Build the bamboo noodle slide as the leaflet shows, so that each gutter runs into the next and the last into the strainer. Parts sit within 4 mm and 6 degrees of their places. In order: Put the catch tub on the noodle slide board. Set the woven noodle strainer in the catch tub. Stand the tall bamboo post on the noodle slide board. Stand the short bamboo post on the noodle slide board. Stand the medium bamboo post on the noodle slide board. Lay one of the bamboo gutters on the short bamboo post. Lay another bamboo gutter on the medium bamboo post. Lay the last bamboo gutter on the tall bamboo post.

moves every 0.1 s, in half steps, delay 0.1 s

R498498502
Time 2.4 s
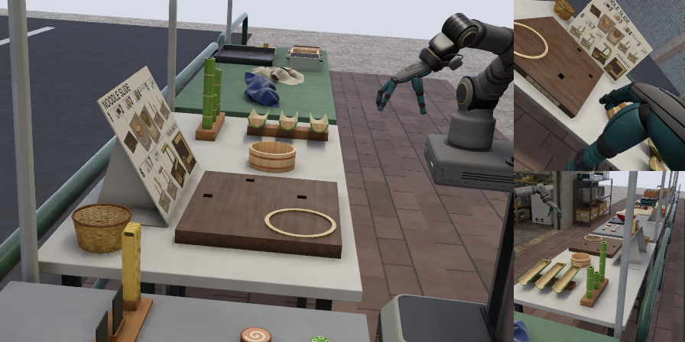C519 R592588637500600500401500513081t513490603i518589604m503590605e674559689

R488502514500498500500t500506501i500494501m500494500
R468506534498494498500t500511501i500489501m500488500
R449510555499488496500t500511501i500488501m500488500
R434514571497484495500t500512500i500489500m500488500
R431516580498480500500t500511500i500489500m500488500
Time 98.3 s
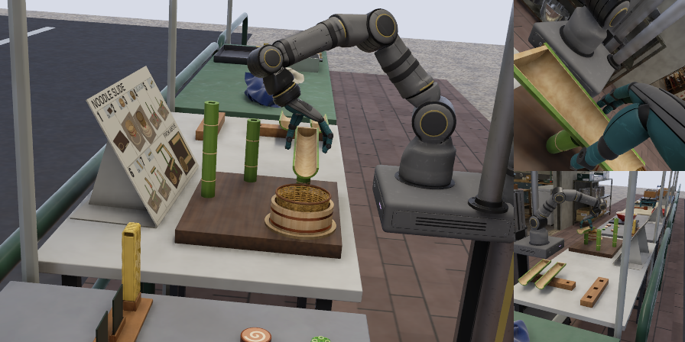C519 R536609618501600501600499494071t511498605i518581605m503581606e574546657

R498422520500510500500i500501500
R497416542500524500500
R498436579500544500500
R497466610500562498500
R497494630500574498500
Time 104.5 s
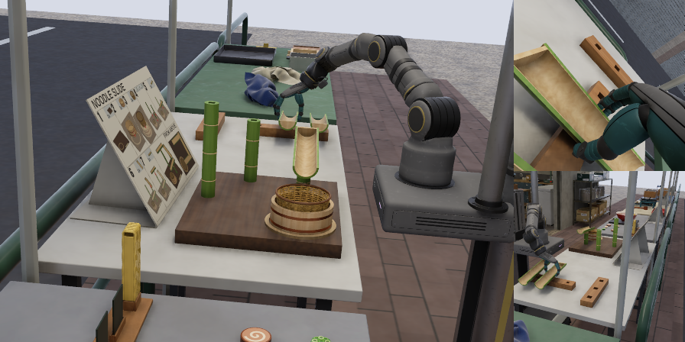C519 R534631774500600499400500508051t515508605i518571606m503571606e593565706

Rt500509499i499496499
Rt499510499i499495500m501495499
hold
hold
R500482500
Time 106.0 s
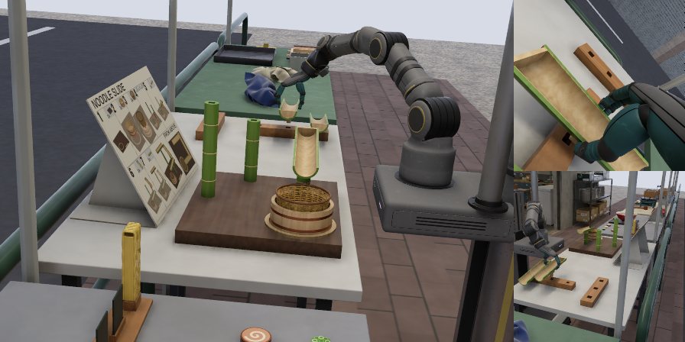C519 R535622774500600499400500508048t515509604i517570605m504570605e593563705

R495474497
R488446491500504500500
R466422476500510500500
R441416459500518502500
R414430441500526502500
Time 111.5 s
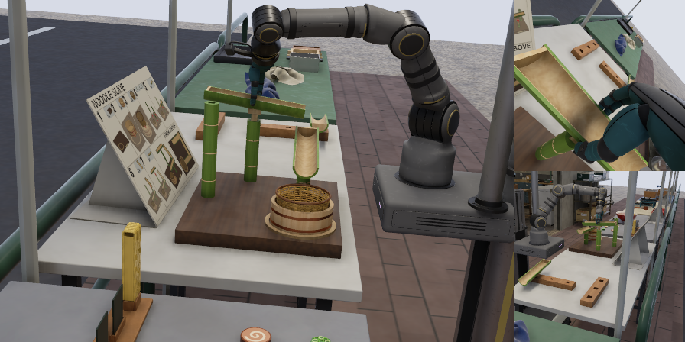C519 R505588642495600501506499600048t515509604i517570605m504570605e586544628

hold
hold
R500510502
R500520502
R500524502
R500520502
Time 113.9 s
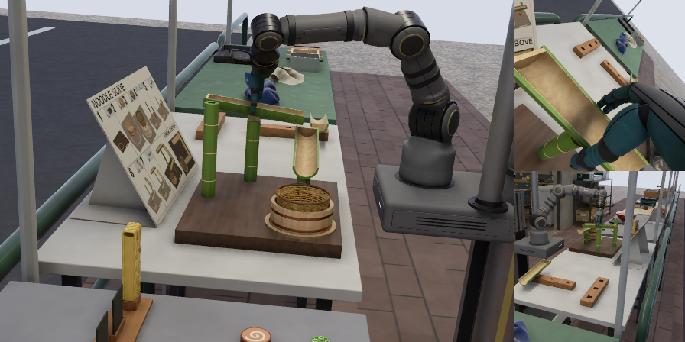C519 R505593642495600501506499600070t511498604i518581605m504581605e586544627

R491424523502496500500
R482420545502490500500t501499500
R467444577500480500500
R456474603500474500500
R450502620500470500500
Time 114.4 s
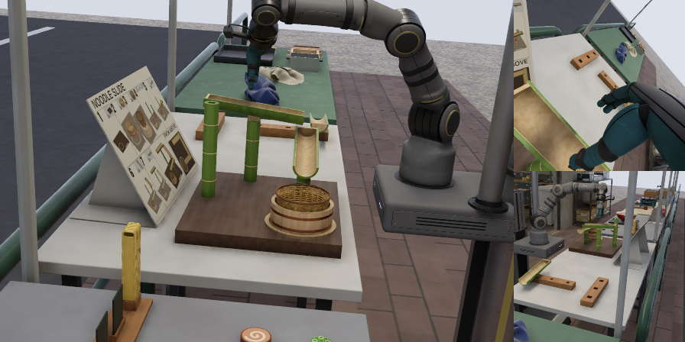C519 R502579650495600501499499600073t513497604i518582605m504582605e585544630

R449516626500468498500
R454524629500466498500
R462528631500464500500
R474530633500464500500
R486532634500462500500
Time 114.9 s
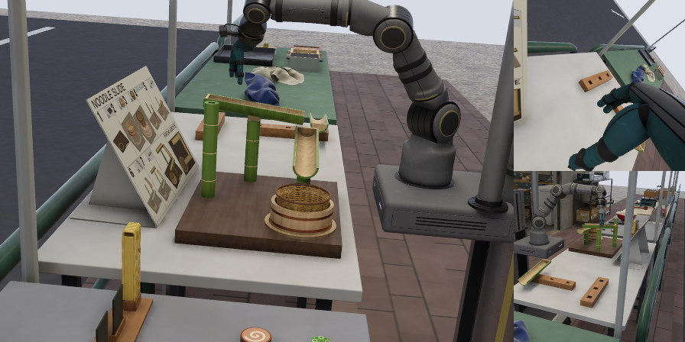C519 R493583677496600500475499597073t513496604i518582605m504582605e581543639

R498532636500462500500
R508534635500460500500
R519534635502462500500
R527534632502462500500
R536532630502462500500
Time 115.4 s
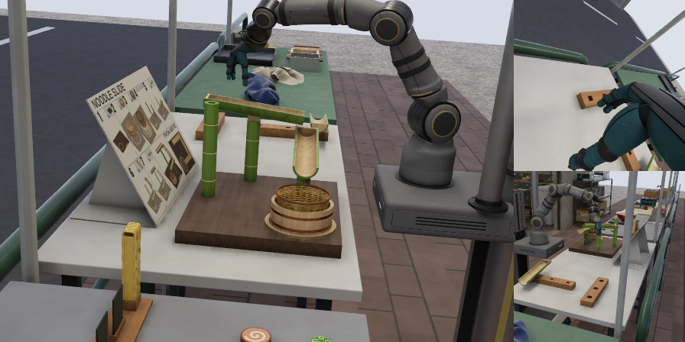C519 R494590705498600499449499586073t513496604i518582605m504582605e582541650

R540532629500460500500
R547532626500460500500
R551532625502462500500
R558530621502462500500
R563528618502460500500
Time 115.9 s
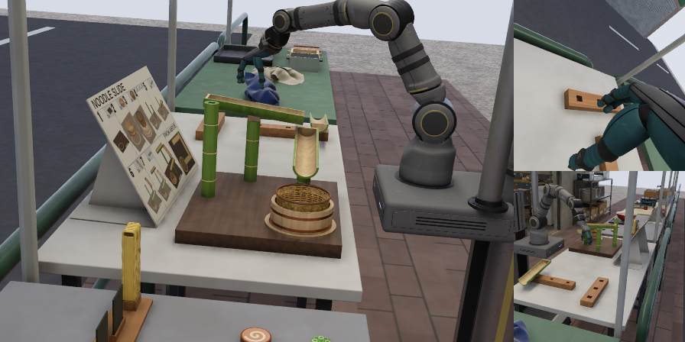C519 R504597731498600499427499568073t513496604i518582605m504582605e584540664

R572526615502460500500
R579526611502460500500
R591522601502460498500
R599520592500460498500
R610516580500462498500
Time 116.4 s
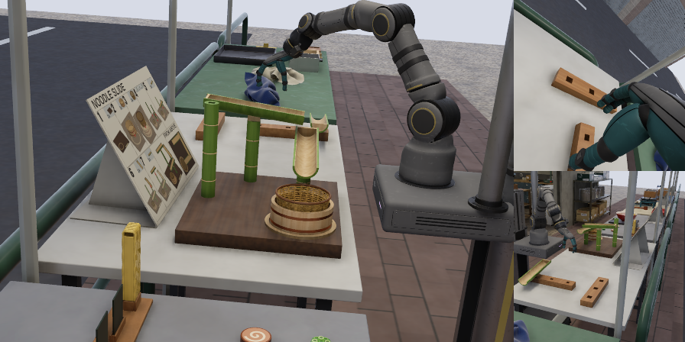C519 R521603754499600500411499545073t513496604i518582605m504582605e589543680

R616512569502462500500
R621514558502464500500
R622522552502466500500
R615542547500468498500
R604560540500472498500
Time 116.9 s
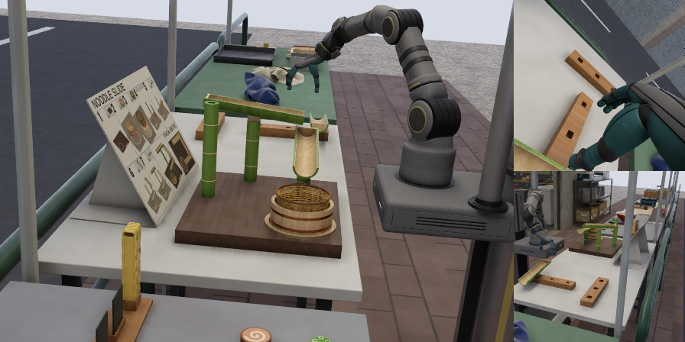C519 R546606768499600500402499520073t513496604i518582605m504582605e597547692

R573574530500480498500
R545574518500488500500
R519554508
hold
hold
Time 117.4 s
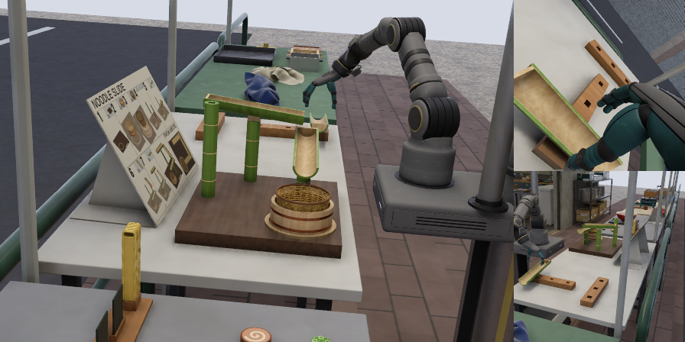C519 R559620773499600500400499508073t513496604i518582605m504582605e602552700

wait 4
R498498498
hold
hold
R498500498
hold
hold
R498514500
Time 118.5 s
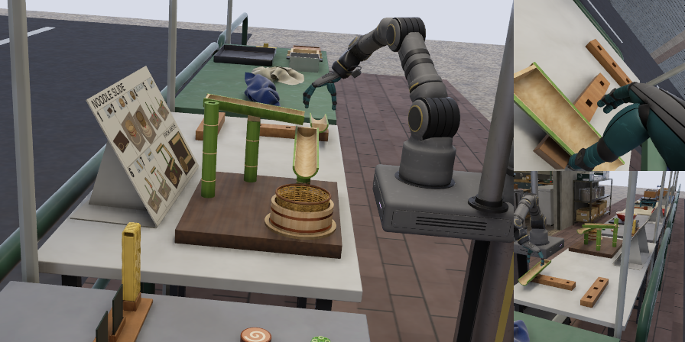C519 R559620772499600500400499508073t513496604i518582605m504582605e602552700

R496528499500500498500
R496542499
R498546500
R500542500
R500534500
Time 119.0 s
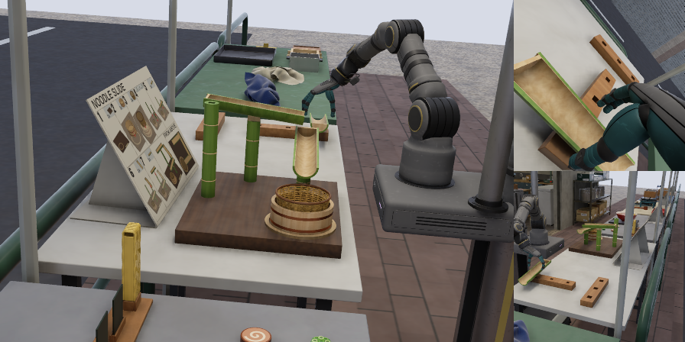C519 R558627772500600500400500508073t513496604i518582605m504582605e602554701

hold
R498510500
R498502500
hold
hold
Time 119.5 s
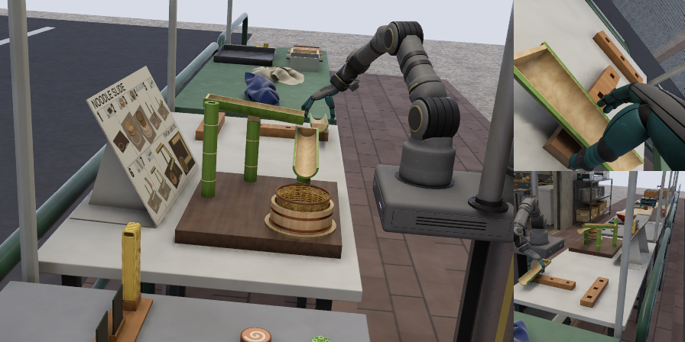C519 R558631772500600500400500508073t513496604i518582605m504582605e602555702

Rt501508500i500494500m500494500
Rt502513500i500489500m500488500
Ri500489500
Ri500493500
hold
Rt500505500i500498500m500497500
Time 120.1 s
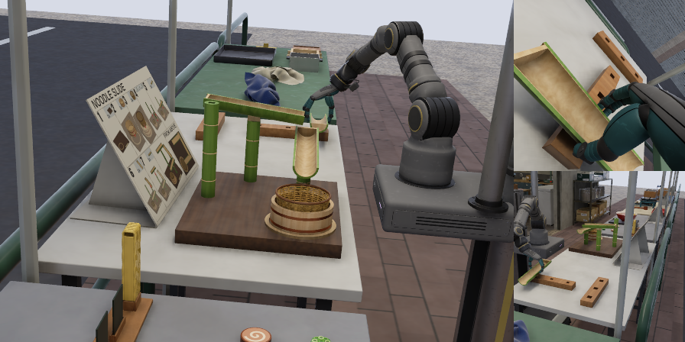C519 R558631772500600500400500508051t515507604i518571605m504571605e602555702

Rt500507500i500496500m500495500
Rt500509500i500495500m500494500
Rt500510501i500494500m500493500
Rt500511501
Rt500512500i500494500
hold
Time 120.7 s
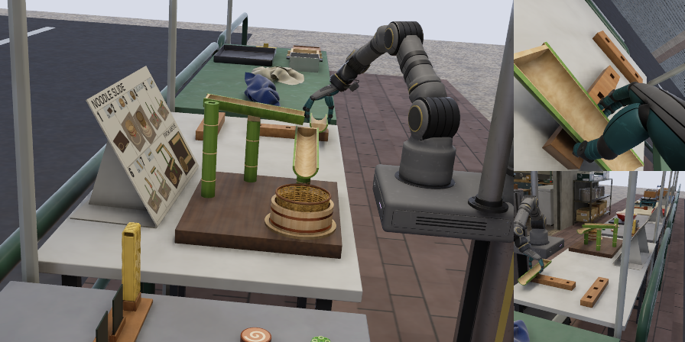C519 R558631772500600500400500508049t515508605i518570605m503570606e602555702

hold
R500482500
R498466500
R498450500
R498448498
R500462500
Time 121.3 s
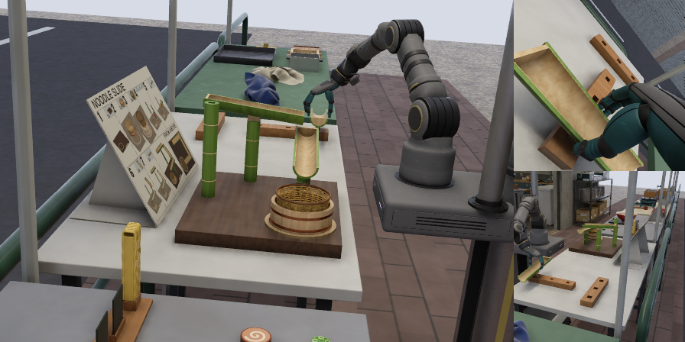C519 R558625772500600500400500508049t515509605i518570606m503570606e602554701

R500478500
hold
hold
hold
R498474500
R498444500
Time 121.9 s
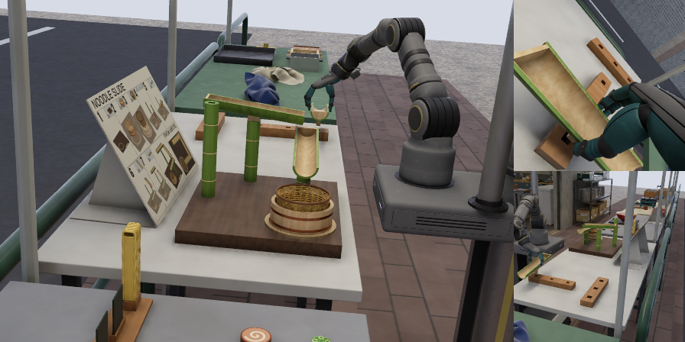C519 R558621772500600500400500508049t515509605i518570606m503570606e602552700

R496408497
R495384493
R491370486
R488364481
R481364474
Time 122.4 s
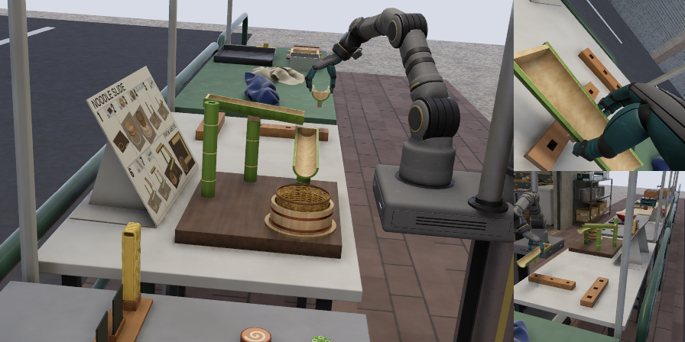C519 R558603771500600501400500508049t515509605i518570606m503570606e602549697

R474368466
R465374454
R457384442
R446398425
R439416413
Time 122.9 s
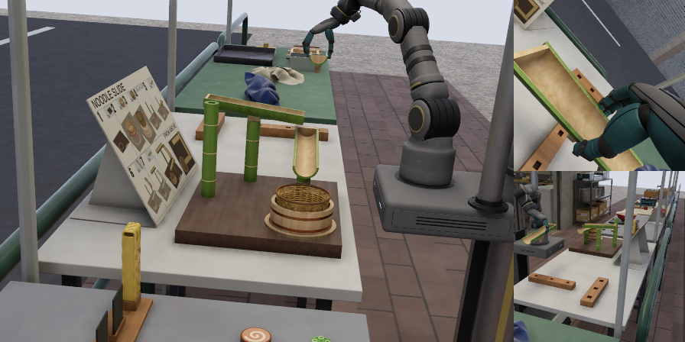C519 R552576764500600501400500508049t515509605i518570606m503570606e601545692

R429438401
R425456392
R424470386
R424476384500498500500
R427480382
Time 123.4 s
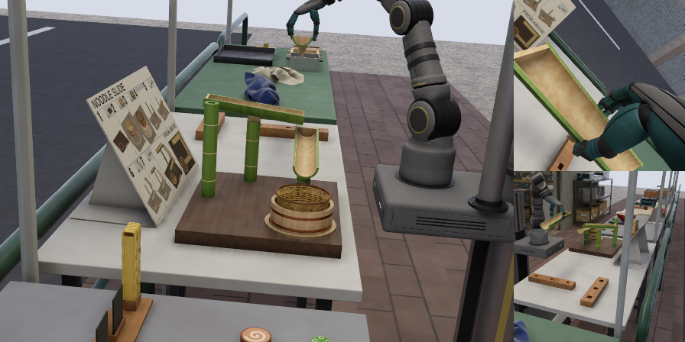C519 R537563744500600501400500508049t515509605i518570606m503570606e600538679

R429482381
R432486377
R434488376
R437490374
R439492375
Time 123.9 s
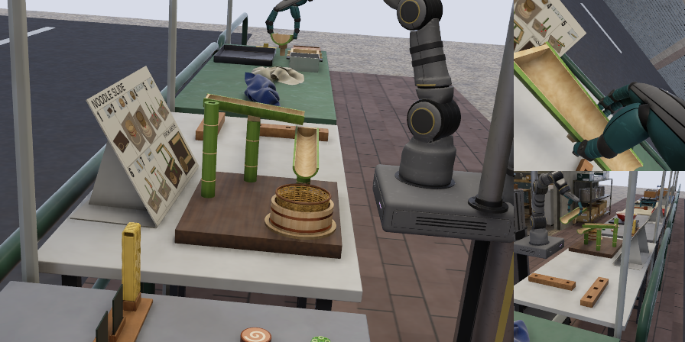C519 R522559718500600501400500507049t515509605i518570606m503570606e602534667

R441494373
R443496373
R445498372500498502500
R445500372
R447498372
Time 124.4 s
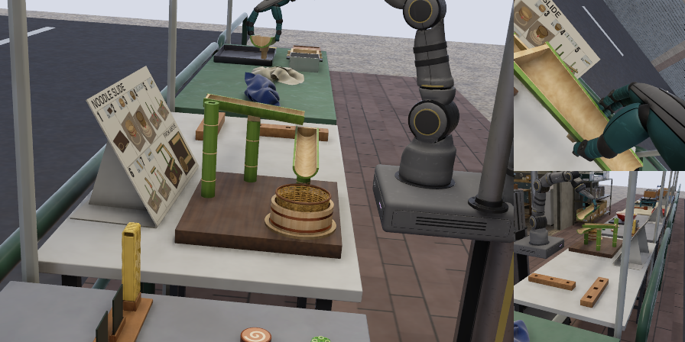C519 R507558689500600501400500507049t515509605i518570606m503570606e603533660

R448498370
R450498369
R452500369
R456500370
R458500369
